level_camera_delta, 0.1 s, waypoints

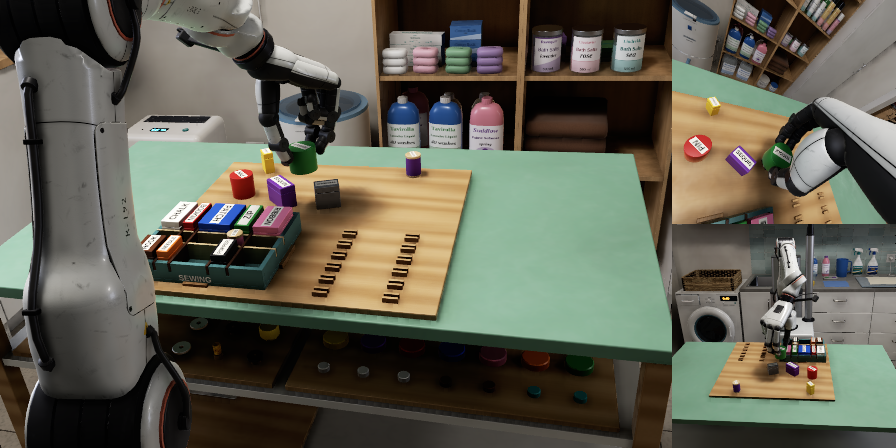R -94 435 1087, 3 100 0, 71 -2 71, 41, tips 21 33 176, 34 96 178, 8 95 178, -14 57 83, -30 57 75. Base. Camera 559, -4 47 88, 100 8 0

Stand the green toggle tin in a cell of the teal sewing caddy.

R430500410499474499486t501515497i499492498m500492497r499502497l500501498 B500501500
